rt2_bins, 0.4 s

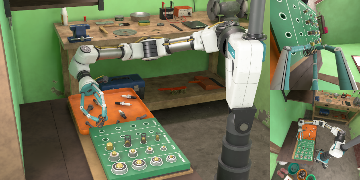R 567 65 130, -43 79 -43, 47 60 64, 24, tips 0 -23 199, 9 5 196, -19 12 199. Base. Camera 401 1334 825, 3 -91 -41, -100 -3 -1

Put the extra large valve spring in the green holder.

0 110 178 123 150 178 125 242 128 128 128 128 128 128 128 128 128 128 128 128
